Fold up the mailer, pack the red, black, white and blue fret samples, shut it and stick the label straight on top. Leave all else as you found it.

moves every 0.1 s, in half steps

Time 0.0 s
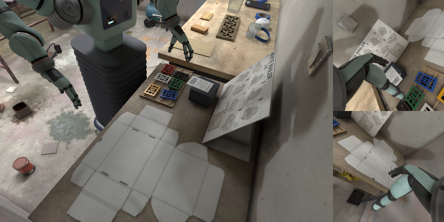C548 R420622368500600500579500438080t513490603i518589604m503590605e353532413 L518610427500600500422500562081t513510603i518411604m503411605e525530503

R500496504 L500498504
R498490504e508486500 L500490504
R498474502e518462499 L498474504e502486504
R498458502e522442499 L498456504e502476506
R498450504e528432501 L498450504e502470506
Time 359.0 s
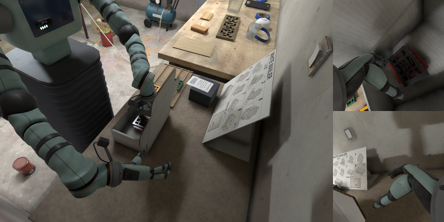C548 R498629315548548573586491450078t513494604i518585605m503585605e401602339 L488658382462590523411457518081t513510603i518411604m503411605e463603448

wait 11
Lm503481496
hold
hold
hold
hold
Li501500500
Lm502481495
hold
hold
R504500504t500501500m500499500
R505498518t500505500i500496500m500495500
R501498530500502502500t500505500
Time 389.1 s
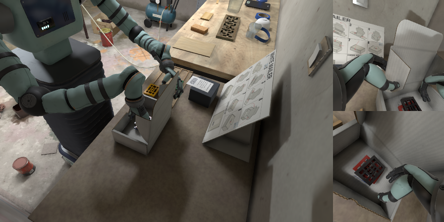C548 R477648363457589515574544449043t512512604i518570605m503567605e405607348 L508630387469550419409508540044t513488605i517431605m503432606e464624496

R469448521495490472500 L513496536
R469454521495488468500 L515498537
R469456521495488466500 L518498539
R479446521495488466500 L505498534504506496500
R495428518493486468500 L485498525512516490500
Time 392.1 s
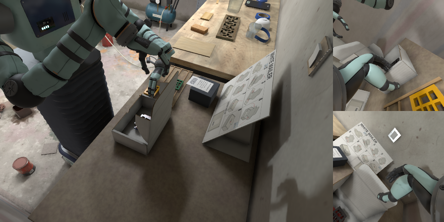C548 R495587365520598495594479473042t512512604i518567605m503567605e411589341 L491648407489590457520544587046t513489605i517431605m503431606e465621508

L498516500
L498516500502500498500
Li500502501m500501500
hold
hold
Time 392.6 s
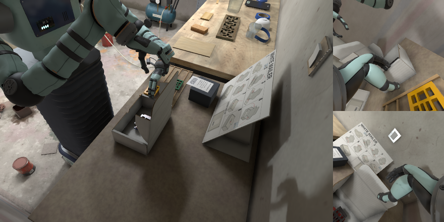C548 R495587366520598495594479473042t512512604i518567605m503567605e411589341 L491649408490589456521546587048t512490605i517429605m503429605e464622507

Li501504501m500503500
Li501505501m500504500
hold
R496496494 Li500506500
R494496492 Li500506500m500504500
hold
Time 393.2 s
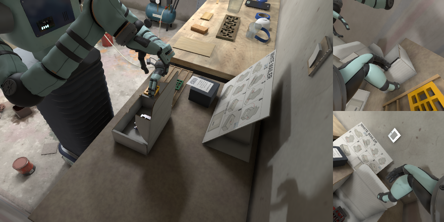C548 R495587365520598495594479473042t512512604i518567605m503567605e411589341 L491649407490589455520546586047t513490605i518429605m503430605e464622507

Li500507500
Lm501504500
hold
R504500496500500504500t500504500i500496500m500496500 Li500507500
R514506489502500512500i500495500m500495500 L496518498m500504499
R525512483505502520500t500504500i500495500m500495500 Li500508500
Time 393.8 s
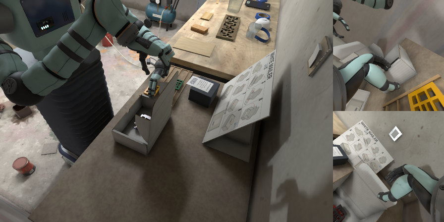C548 R496588364516599495595484473037t512514604i518564605m503564605e412588341 L491649407490589455520546586047t513490605i518430605m503431605e464622507

R533518481507502524500t500504500i500495500m500495500
R531520481507502524500t500504500i500495500m500495500 L496518496
R525520483507502520500t500504500i500495500m500495500 L496518496m500498501
R517522485504502512500t500504500i500495500m500495500 Li500510500
R506522492502500506500t500504500i500495500m500495500
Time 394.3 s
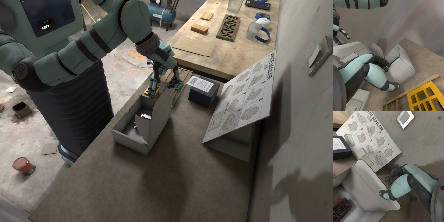C548 R503594361496600501596504471024t513520604i518557605m503556605e418581347 L491650408489589455520547586047t513490605i518428605m503433605e464622507

R500520494t500504500i500495500m500495500 Li500512500
R498520496t500504500i500495500m500495500 Lm500499500
R498516498t500504500i500495500m500495500 Li500513499
R498508498t500504500i500495500m500495500
Rt500505500i500494500m500495500 Li500513499
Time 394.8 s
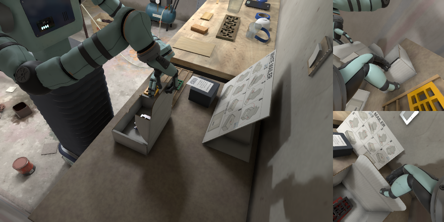C548 R503599360495600501596505471013t513525605i518550606m503550605e418584347 L491650407489588455520547586047t513490605i518429605m503432606e464622507

Rt500505500i500494500m500495500 Li500513499
Rt500505500i500494500m500495500 Li500514499
Rt500505500m500496500
Rt500505500
Rt500508497i499493497m500498498 Li500515499m500499500
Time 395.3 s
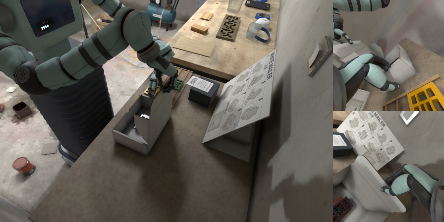C548 R503599360495600501596505471000t513530605i518544606m503543606e418584347 L491649407489589455520547586047t513490605i518429605m503432605e464622507

Rt502517493i498487494m501495497
Rt503525487i498481491m501492495 Li500516499
R498498498500500498500i498482491
R494498498498500488500t503525488i499481491m500492496
R488498500493500476500 Li500517499
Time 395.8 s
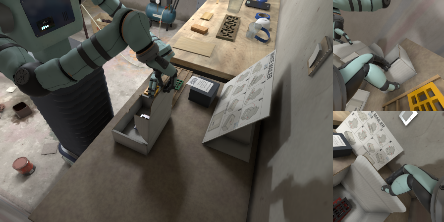C548 R503599360497600501596503471000t513533604i517543606m504542605e416586346 L491649407489588455520547586046t513490605i518430605m503432605e464622507

R484498503491500468500t502524488
R482500505491500466500 Lm500499500
R480500505491500466500
R482502505491500464500 Li500518498
R482506505489500464500
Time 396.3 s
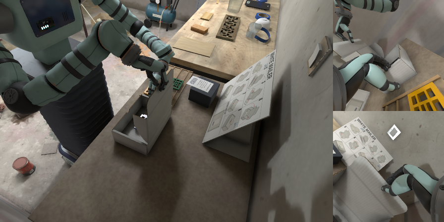C548 R499599362531595491591468472000t513533604i518543606m503542605e406598340 L491649407489588455520547586046t513490605i518430605m503431605e464622507

R478508505489500464500
R476514507491500464500
R474520507491500464500
R476526507491500466500 Li501519498
R480534505489500466500
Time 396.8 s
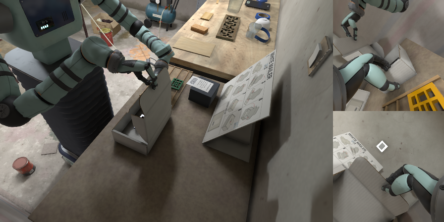C548 R493600365560578482574437477000t513534603i518544606m503542605e393611339 L491649407490589455520547586046t513490605i517430605m503431605e464622507

R484540503489500464500
R488544500491500464500 Li501519497
R492546498491500466500
R496544498491500466500
R508540492491500466500e473534527 Li501519497
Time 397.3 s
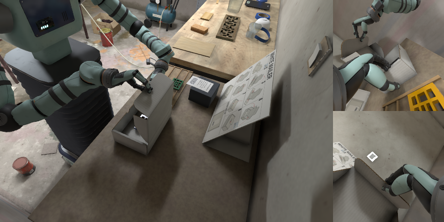C548 R489607366583551475548414485000t513534603i518544606m503543605e379624344 L491649407490589455520547586046t513490605i518431605m503432605e464622507

R521542485491500468500e489526528
R535542481491500476500e507516528 Li501520497
R543538476493500484500t503525488i498482491e523504521
R545536476498500488500e531496515 Li500520497
R543534476500500490500
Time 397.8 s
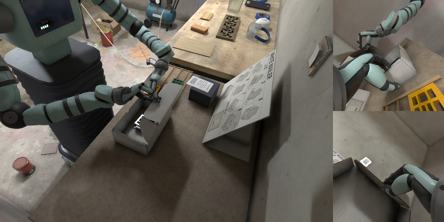C548 R498615362592528472527404492000t513532604i518543606m503544606e382627350 L491649407490589455520547586046t513490605i518431605m503431605e464622507

R537532481500500492500
R533536483500500494500t503523488i497479490
R524534487500500498500
hold
Li501520497m500501500
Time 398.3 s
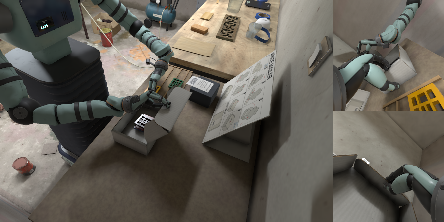C548 R505618359594520472519402495000t513540602i519550608m502550608e389624352 L491649407490589455520546586046t513490605i517431605m503431605e464622507

Rt502516491m502483492
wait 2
Lm500499500
hold
R486512503502500506500
R466500511504500508500 Li501521497m500501500
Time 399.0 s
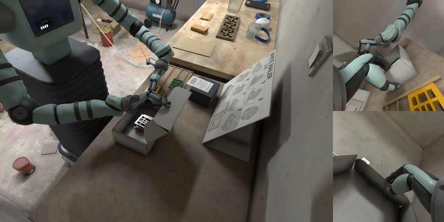C548 R503617360594521472520402495000t513540602i518550608m500550608e388625352 L491649407490589455520547586046t513490605i518431605m503431605e464622507

R455492518504500510500 Lm500501500
R449486520
R447486522502500506500t504522488i497478490m504486493
R447486522502500506500t504524487i498481491m503488494
R453490520502500506500e462510495
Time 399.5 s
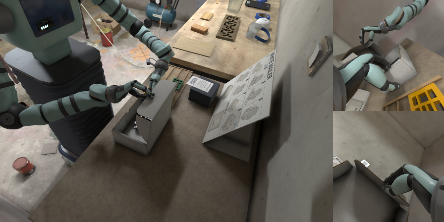C548 R491614366593526472525403493000t513534604i519545606m503546607e375630351 L491649407490588455520547586046t513490605i518431605m503432605e464622507

R461494516502500506500e472506495
R476498509t503525487m502490496e482504499
hold
hold
Li499521497
Rt503521489i499484493m501492496
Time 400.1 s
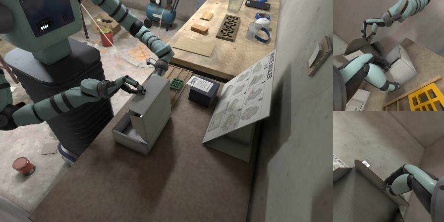C548 R483612369592528473527404492000t513535603i517546606m503546607e370631351 L491649407490589455520547586046t513490605i518431605m503432605e464622507

R504496494502502508500t501509497i500493498m500496499
R504490494505502514500t500499500i499500500m500501500
R498486498505500516500t499499500i498501500 Li500520497
R490486502504500512500t499498500i499502500m500502500
R474486509502500508500t499498500i500503500m500502500
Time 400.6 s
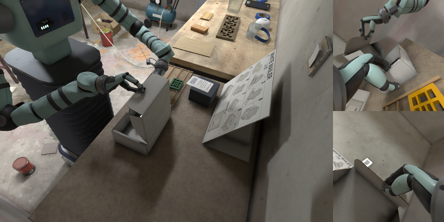C548 R483610369589537473536407490002t513533604i517547607m503547607e371630350 L491649407489588455520547586046t513490605i517431606m503432605e464622507

R462484513502500506500t500496499i500506499m500505499
R472478511505502514500t500489500i500513499m500510499
R490472504509502524500t500484501i500517498m501513499
R506470498511502530500t500481501i500518499m501515499
R516468495513502532500m501512499e556478494
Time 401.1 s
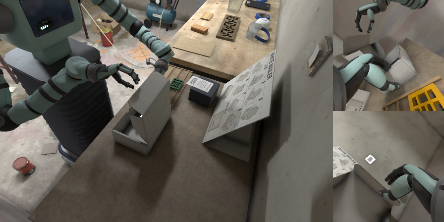C548 R477605371582551475548414484027t513520604i517560605m503559606e372629349 L491649407490588455520547586045t513490605i517432606m503432605e464622507

R520466495513504534500t500493500e566476500 Li501520497
R520468493513504536500
R518468493513502536500
R518468493513502536500
R518470495513502536500
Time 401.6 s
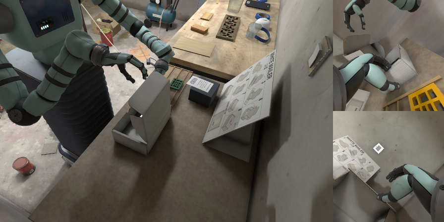C548 R481597370561577481572436473046t513510604i517569605m504569605e391623352 L491649407489588455520547586046t513490605i518432606m503432605e464622507

R518474495513502536500
R518482493511504536500e565464528
R518492493511504534500e554454506
R520498493513502534500e544448490
R520502491513502534500e540448492 Li499519496
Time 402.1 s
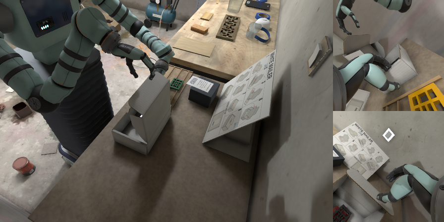C548 R485594369532594491588467465046t513510604i517569605m504569605e407612356 L491649407489588454520547586046t513490605i518432606m503432605e464622507

R518504491513504534500e538448493
R518504491513504534500e536448495
R520504491511502536500e534450503 Lm500499500
R520504493511502534500e532442497
R520506493513504534500e528442497 Li500519497
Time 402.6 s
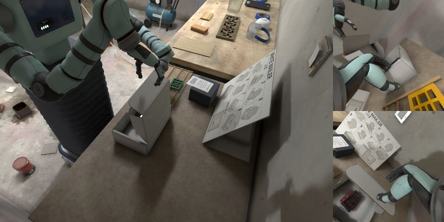C548 R490596367495600504592506461046t513510604i517569605m504569605e417597355 L491649407489589455520547586046t513490605i518431605m503432605e464622507

R520506491513504534500
R518506491511502532500e526446509
R516506493511502528500e522444503
R510502496507502516500e512462502 Li500520498
R502498496
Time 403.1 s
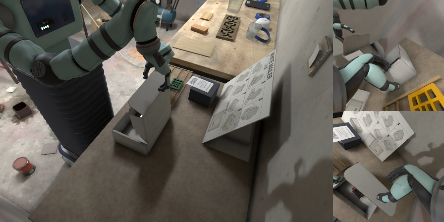C548 R494598366469594514585534461046t513510604i517569605m504569605e423583357 L491649407489589455520547586046t513490605i518431605m503432605e464622507

R498498498500500500500
hold
R500500498
R498514500
R494532502
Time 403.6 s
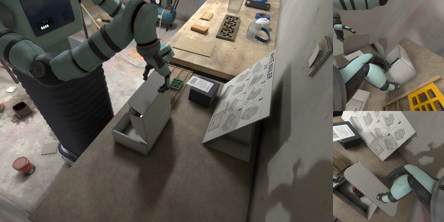C548 R494600366469594514585534461046t513510604i517569605m504569605e423584357 L491649407489588455520547586046t513490605i518431606m503431605e464622507

R492540504 Li500520497
R490540504500500498500
R478534509498500496500
R466524513498500492500
R461520516496500488500
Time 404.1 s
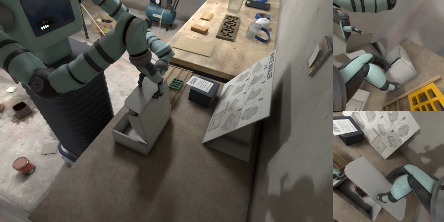C548 R488609369474596512587529460046t513510604i517569605m504569605e418595354 L491649407489588455520547586046t513490605i518431606m503431605e464622507

R459522516493500486500
R461524516491500480500i501500500
R461524518489500476500
R461526518489500474500e452560498 Li500520496
R464530513489500474500
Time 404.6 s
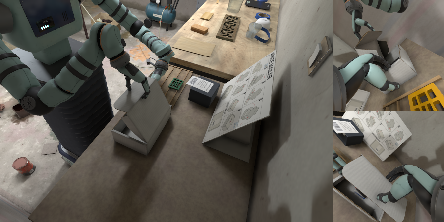C548 R479616373493600503591508458046t513510604i518569605m504569605e406610351 L491649407489588455520547586046t513490605i518431605m503431605e464622507

R468536513487500474500
R474538511489500474500
R482542507491500478500i499500500m499500500
R492546504491500482500
R504544498491500484500
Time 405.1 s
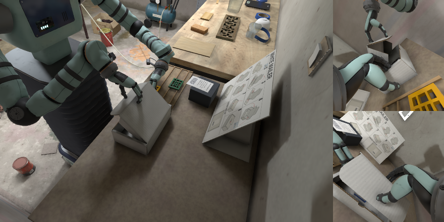C548 R473627375517598492589481459048t513508604i517569605m503569605e392620349 L491649407490589455520547586046t513490605i518432605m503431605e464622507

R516540491493500486500t500502500m500499500 Li499520497
R518530491493500486500t500502500
R512520492493500486500t500509500i500495500m501498500
R508512496496500490500
Lm500500501
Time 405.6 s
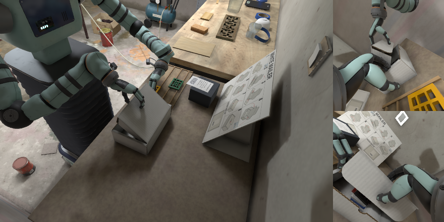C548 R476633374528595487587469460046t512509605i517567605m504568605e387621346 L491649407490589455520546586046t513490605i517431605m503431605e464622507

R504502496m500499500
Rt501506500 L500520500i501520498
R504502496500500500500
R500512498496500490500t501505500i501499500
R494524500491500478500t501503500 Lm500499500
R490534502487500472500t501502500i500501500m500501500 Li500520497
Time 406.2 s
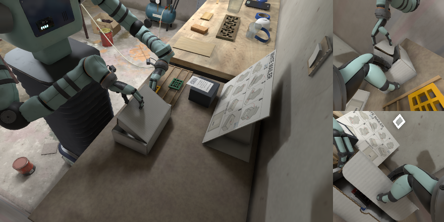C548 R475635374536592484584461462045t513509605i518566605m504567605e383623345 L491649407490588455520547586046t513490605i518431606m503432606e464622507

R488536502487500470500i500501500e462512493
R490530502491500478500t501501500e472508495
R492522502496500490500t501502500 L498520500
R496512500502500508500t501504500i500498500m500499500 L500508504
R498502498511500524500t501508500i500496500m500498500 L502490512
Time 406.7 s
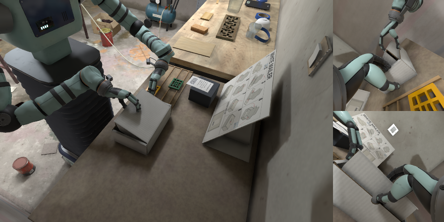C548 R473642376547586479578448465049t513508605i518569605m504569605e377625345 L491649407490589455520546586045t513490605i518433606m503431606e464622507

R500498500513500532500 L509468526i500518496
R498498502515500533500e526494507 L515446535i500497500
R496500502515500533500t500507499i500496499m500496499 L513446536i500485502
R496502502515500533500i500495499 L509456530i500483503
R498502500515500533500t499506499i500495500m500495500 L505470518i500489501
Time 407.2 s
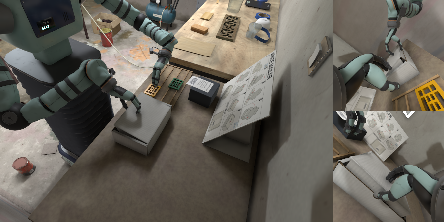C548 R472643376522597490588476460039t514514605i518565605m504568605e383624347 L494639415490590457521544588042t513490605i518439605m503431606e468616515

R500504498513500534500t499503499 L502488506
R500506498513500534500t499501500
R502506498515502531500t500496500i500501500m500501500
R500508500511500524500t500493501i500506500m500504500 L496498500
R498510500507500514500i500509500m500505500
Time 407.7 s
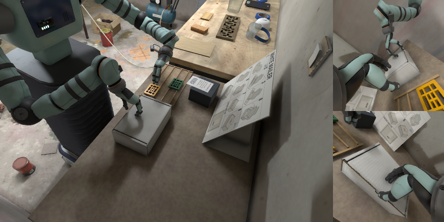C548 R471645376490599505591511459037t513514604i518563605m504565605e391623352 L495637416490590458521544588046t513490605i518432605m503431606e468615516

R498506500t500496500i500509500m500504500
Rt500498500i500508500
R498498498m500503501
R500498498i500508501 L500498498
Rm500501500
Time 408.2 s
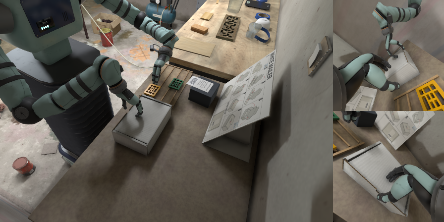C548 R471645376488599506590514459046t513510604i518570605m503569605e392622352 L495637416490590458521544588046t513490605i518432605m503431606e468615516

Ri500504500
Ri500504500
R498486500t500505500i500496500m500495500 L498484500t500494500i500505500m500506500
R498462500i500491500 L498462500
R500446494500494498500t500505500i500490500m500495500 L502448502502496498500t500494500i500505500m500506500
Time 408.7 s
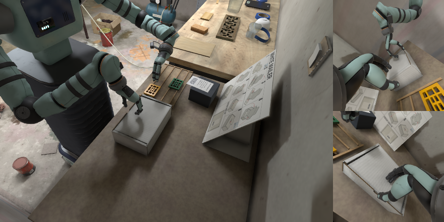C548 R472640376488599506590514459039t513514605i517565606m503565605e393622352 L495632416491590458520543588037t513485605i518436605m503436606e470613516

R499440486500484496500t500504500i500495500m500495500 L506442508502488498500t500495500i500505500m500506500
R501450478502476494500t500501500m500499500 L512450512504478498500t500495500i500505500
R503468472504470492500t501510498i500493498m500497499 L519470515508472496500t500495499m500502499
R503482468504466490500t500501500i500499500m500498500 L523484517508468496500t501483496i500511498m500506498
R505488466504464490500t500507499i500494499m500497500 L525488517508466494500t500499500i500501500m500501500
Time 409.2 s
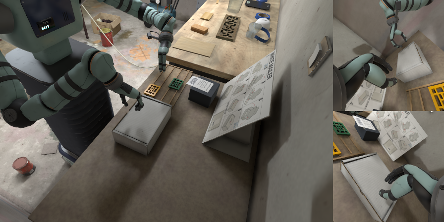C548 R473631369493600505599507485027t513520604i517559605m504561605e392617345 L501623420503593462499538593017t513473603i518445605m503443604e472605523

R505486466504464490500t501516496i500490498m500494499 L525488519508466494500
R505486466502464490500t500498500i500502500m500500501 L525488519508466494500
R505486466502464490500m500502500 L523490517510466494500t500504500
R505486466504464492500 L523490517510466496500t500502500
R505486466504464492500m500501500 L525488517508464496500
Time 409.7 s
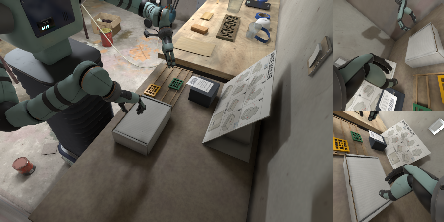C548 R475628360500600507598499520029t513519604i518560605m504561605e387614339 L509621426519595474471531591025t513480604i518442605m503442605e473602526

R505486466504464490500 L525488517508464494500
R505486466502464490500 L525488517508466494500
R505486468502464490500e510490498 L525488517508466494500
R505486468504464490500e514490499 L527488519510466494500
R505488468504464492500e518484497 L527488517510466494500
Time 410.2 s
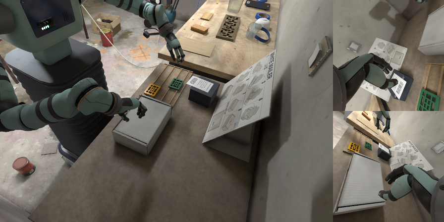C548 R477624350506599511585489552030t513518604i517561605m503561605e389611336 L517618431530595490444526579026t513480604i518442605m503442605e474602524

R505486466502464492500 L525488517510466494500
R505486466502464490500 L525490517510466496500
R505486468502466490500 L525490517508466496500
R505486468502466492500 L527488517508464494500
R505486470502466492500 L525488517510466494500
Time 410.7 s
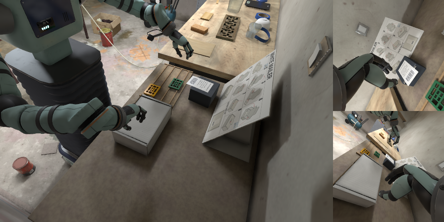C548 R479621341510598516561481577030t513518604i517561605m503561605e396603335 L525616436535593508422524558026t513480604i518442605m503442605e476603517

R505488472502470492500 L521490513508472496500
R503490480500478494500 L514492509506480496500
L504494506
hold
hold
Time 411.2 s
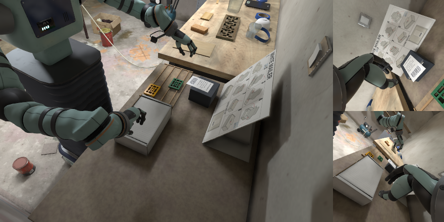C548 R480620338511598518550479584030t513518604i517561605m503561605e401597336 L528615438536592515416524549026t513480604i518442605m503442605e478603512

hold
L498498500
hold
R496496504 L496496502
R496496506 L494496504
hold
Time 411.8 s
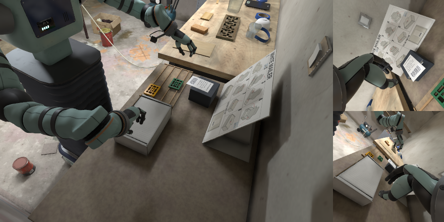C548 R480620338511598518550479584030t513518604i517561605m503561605e401598336 L528615438536592515416524549026t513480604i518442605m503442605e477604513

hold
L498496500
hold
R498506500 L498504500e493524486
R498522500e502518494 L498522500e487560476
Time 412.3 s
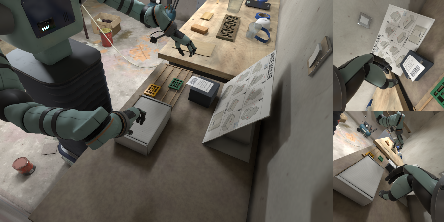C548 R480622338511598518550479584030t513518604i517561605m503561605e401598336 L528616438535592515416524549026t513480604i518442605m503442605e477606512

R498538500e500534488 L498538500e485584471
R498544500502500500500e499544486 L498546500500500500500e483592467
R498542500e499544486 L498544500e481592465
R498534502500500500500e497540484 L498534500e480588459
R496516502e497528482 L496516502e480576451
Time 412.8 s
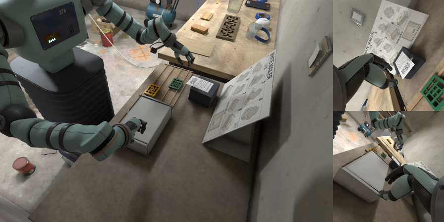C548 R480633338510598518550479584030t513518604i517561605m503561605e399610332 L528628438535593515416524549026t513480604i518442605m503442605e471630503

R496498502e500508488 Le482548457
Re502496498 L496494502
hold
hold
hold
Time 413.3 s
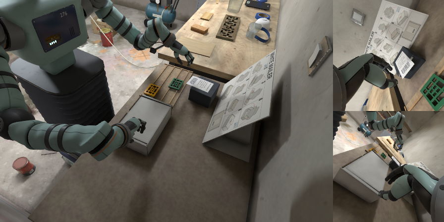C548 R480633338511598518550479584030t513518604i517561605m503561605e399611330 L527628439535592515416524549026t513480604i518442605m503442605e469636498

L500498500e506492506
Le525468531
Le540444553
Le544430556
Le542422550
